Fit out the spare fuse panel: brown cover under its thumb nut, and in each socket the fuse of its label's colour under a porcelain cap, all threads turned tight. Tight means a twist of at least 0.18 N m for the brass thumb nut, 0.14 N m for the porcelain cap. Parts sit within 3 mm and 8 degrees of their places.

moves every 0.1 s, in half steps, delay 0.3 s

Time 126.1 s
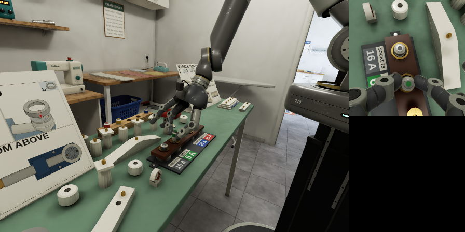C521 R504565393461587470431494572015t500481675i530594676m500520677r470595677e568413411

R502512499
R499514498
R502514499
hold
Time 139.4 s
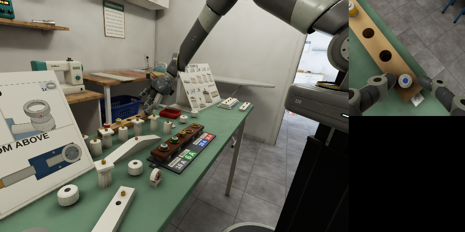C521 R468570468447584486469497595033t500471676i530624657m500527678r470625657e553441430

Rt500504500m500495500
Rt500504500m500495500
Rt500502500m500496499r500499501
Rt500507498i500496503m500489496r500495505
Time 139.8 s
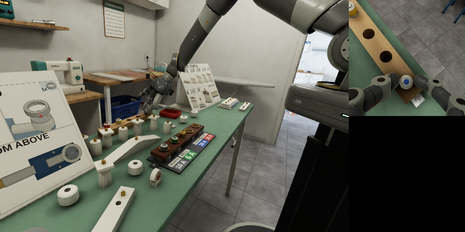C521 R468570468447584486469497595021t500476676i530624657m500521678r470625657e553441430

Rt500511495i500493506m500482492r500493506
Rt500513495i500493506m500481492r500493506
R500496500t500514495i500492506m500480492r500492506
R500484500i500492506r500492506
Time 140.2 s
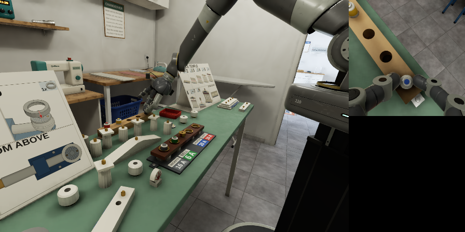C521 R468570468447584486469497595018t500478676i530623658m500519678r470624658e553441430

R500468500i500492506r500492506
R502452499i500492505r500492505
R508444494i500492505r500492505
R533452474502496499500i500493504r500493504
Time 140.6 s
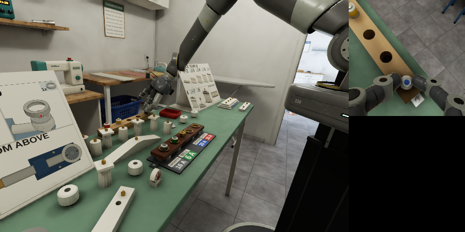C521 R468569468447584486469497595016t500479675i530614666m500518678r470614665e553440429

R557464453500494500500i500493504r500492504
R571474442500494500500
R579484439499494498500i500495502r500494503
R579492436499494498500r500494502
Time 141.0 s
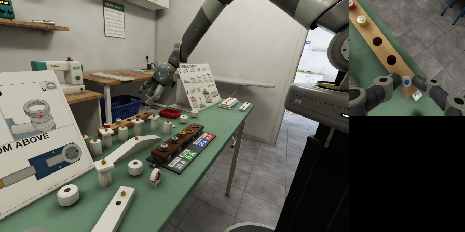C521 R471558465447584486468496595016t500479675i530605671m500518678r470605671e557431425

R579496436499494498500i500497501r500495502
R579498436499494498500i500496502
R579498436497494500500
R579500436497494500500
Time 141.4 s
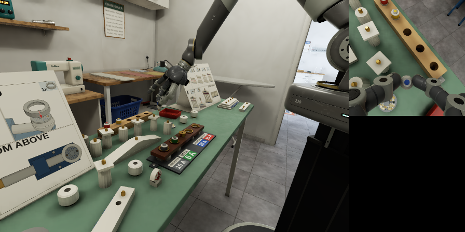C521 R487554452448584484464496593016t500479675i530598675m500518678r470597675e568419420

R579502436499494498500
R578502437499494498500
R575504439499494498500
R562506449499494498500
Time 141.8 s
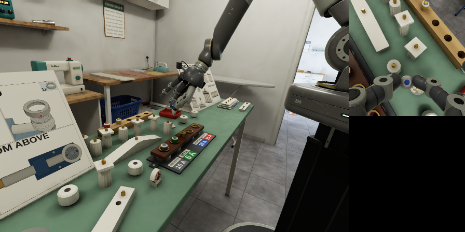C521 R505554437448584482461496592016t500479675i530595676m500518678r470594676e579411416

R548508460497494500500
R527508476
R511504491
Re506502505
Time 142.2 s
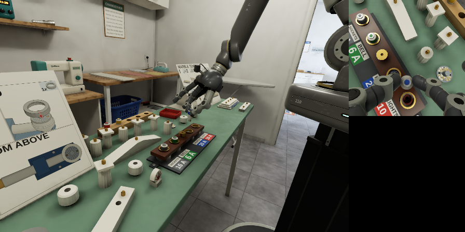C521 R519554425449584480458496591016t500479675i530594677m500518678r470594676e586406412

hold
hold
hold
R478518484503500500500
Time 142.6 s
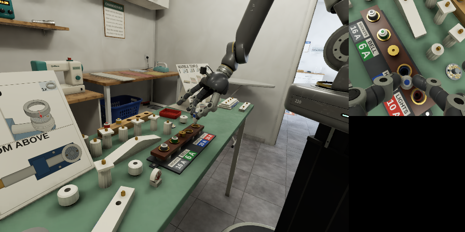C521 R524555421450584478456497590016t500479675i530594677m500518678r470594676e588406413

R459534474
R468538479
R489534493
R501530502
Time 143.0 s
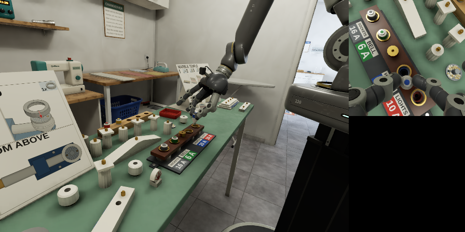C521 R522557420449584479456496590015t500479675i530594677m500518678r470594676e587407414

R501528502
R500522500
R500516497
R499510498
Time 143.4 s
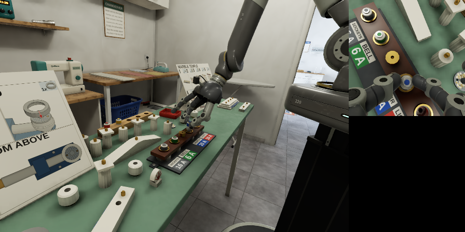C521 R518565418450584479456496590016t500479675i530594677m500518678r470594676e581412420

R499506498
R502504499
hold
R503500500
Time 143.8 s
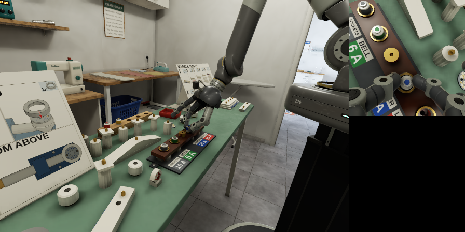C521 R518568418450584479456496590015t500479675i530594677m500518678r470594676e578415423

R501502502
R500502503
hold
R498504501
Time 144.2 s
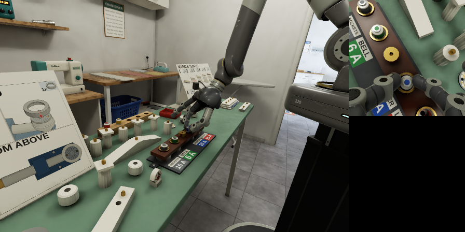C521 R518569418449584479456495590015t500479675i530594677m500518678r470594676e578416423

R500504500
hold
hold
R500500500
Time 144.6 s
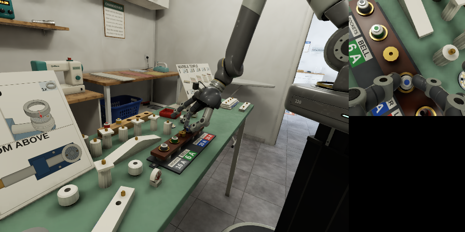C521 R518569418449584479456495590015t500479675i530594677m500518677r470594676e578416423

R499496498
hold
R498500497
R500502497
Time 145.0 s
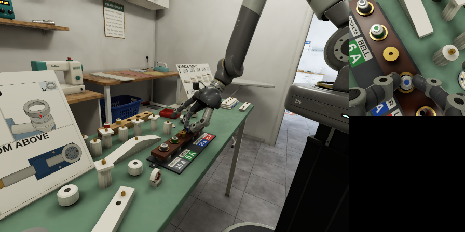C521 R518569418449584479456495590015t500479676i530594677m500518677r470594676e578416423

R503502498
R504500502
R502500503
R500502503
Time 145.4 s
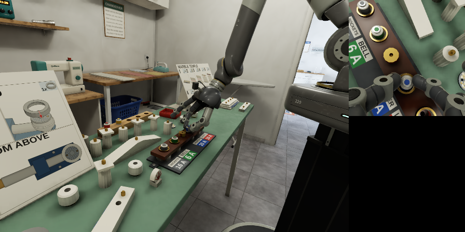C521 R518569417450584479456495590015t500479675i530594677m500518678r470594676e578415423

R497502502
R497500500
R496502495
R499500496
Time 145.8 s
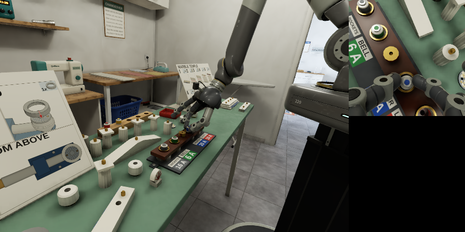C521 R518569418450584479456495590015t500479675i530594677m500518678r470594676e578416423

R503500498
R506500501
R505502504
R503502500
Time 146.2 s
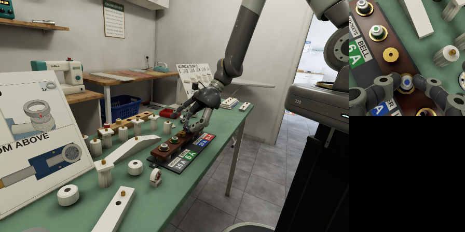C521 R518569418450584479456495590016t500479675i530594677m500518678r470594676e577416423

R499502498
hold
hold
hold
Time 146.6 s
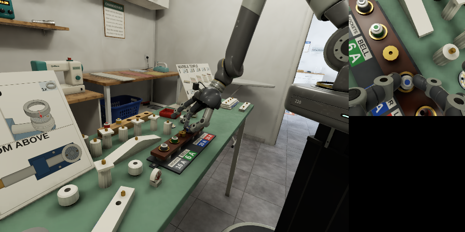C521 R518569418449584479456495590016t500480675i530594677m500518678r470594676e577416423

Rt500506498m500489497
R500502500t500501500m500499500
Rt500498500m500501500
Rt500497500m500502499
Rt500495500m500502499
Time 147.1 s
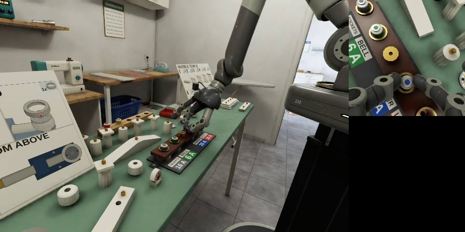C521 R518570418450584479456496590016t500480675i530594677m500519678r470594676e577416423

Rt500491500i500509496m500506499r500509496
Rt500489501i500517491m500507500r500519490
Rt500488501i500517490m500505500r500520489
Rt500488502i500515490m500502500r500517489
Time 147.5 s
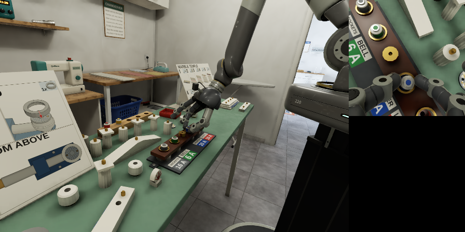C521 R518570418449584479456496590021t500479675i530595677m500522678r470595676e577416423

Rt500487502i500513490r500512490
Rt500487503i500512491r500509493
Rt500487503i500508493r500506495
Ri500505496r500504497
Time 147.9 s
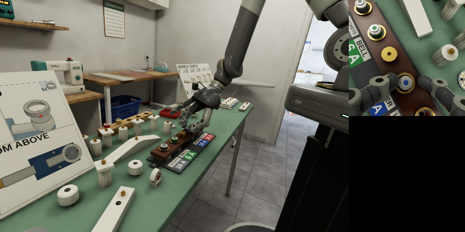C521 R518570418449584480456495590030t500474674i530614666m500528678r470617664e577416423

hold
R500496497
R500482497t500493503e514486489
R490464500t500503500e523474477
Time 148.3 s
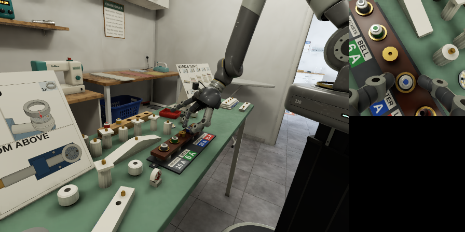C521 R518569418449584479456496590037t500468675i530624657m500528678r470624657e577416423

R477454500t500508499
R450454498
R421462496500502500500
R404472497
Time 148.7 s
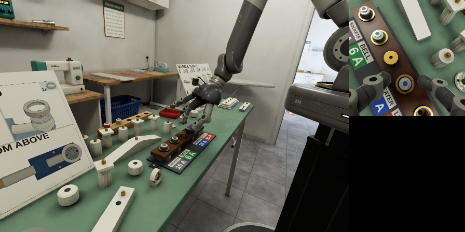C521 R517564418450584479456496590041t500463677i530625657m500528678r470625657e580413421

R396480497
R396486497t500501500
R396490497
R395494496500502500500
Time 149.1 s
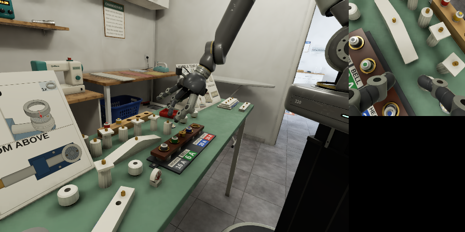C521 R499557417450584480457496590035t500469676i530625657m500528678r470625657e577410414

R396498497
R395502498500502503500
R395504498
R396510497501502502500
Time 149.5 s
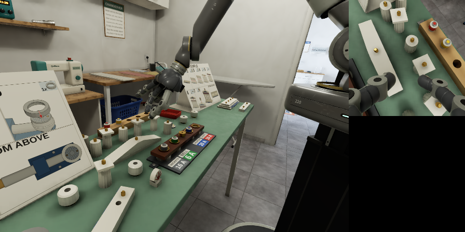C521 R476555417450584479457497590035t500470676i530625657m500528678r470625657e565415410

R395514496
R405522495501504502500
R420532499
R446540499
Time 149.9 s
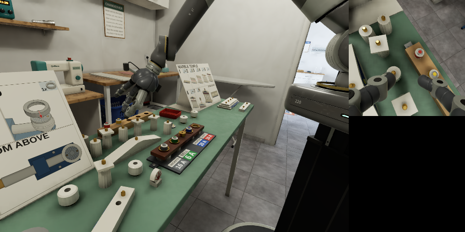C521 R453557416450584479457497590035t500470676i530625657m500528678r470625657e551424405

R473544501
R492538503
R502530503
R504520502
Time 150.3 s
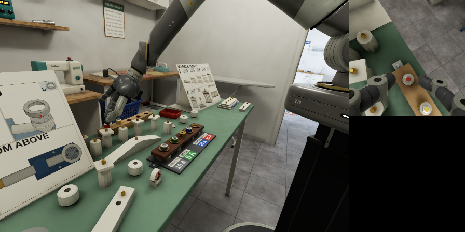C521 R438564416450584480458497591034t500470676i530625657m500528678r470625657e539436402

hold
R500502500
hold
hold
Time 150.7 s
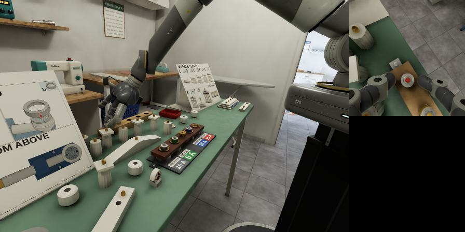C521 R438570416449584481459496591034t500470676i530625657m500528678r470625657e537441405

R497500502t500505500m500495500
R495500504
Rt500505500
Rt500505500m500495500
Rt500505500m500495500
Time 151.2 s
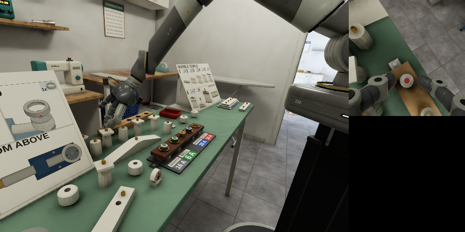C521 R437570416449584481459496591031t500472676i530625657m500526678r470625657e537441405

Rt500505500m500495500
Rt500505500m500495500
Rt500503499m500495498
Rt500508497i500496503m500488495r500497503
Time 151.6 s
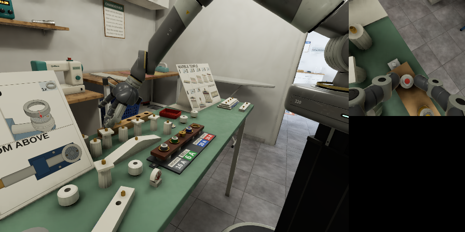C521 R437570417449584481459496591020t500477676i530625657m500520678r470625657e536441405

Rt500512495i500492506m500481492r500492506
Rt500513495i500492507m500481492r500491508
R500496500t500514495i500492506m500480492r500492506
R500484500i500492506r500492506
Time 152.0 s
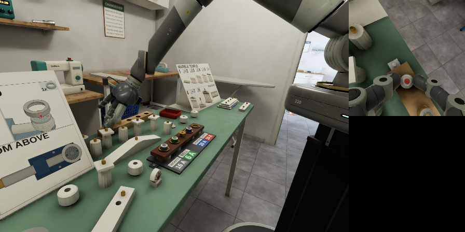C521 R437570416449584481459496591017t500479676i530622659m500519678r470623658e536441405

R500470500i500492506r500492506
R500456500i500497502r500492505
R504446499r500492505
R526440505500502500500r500495503
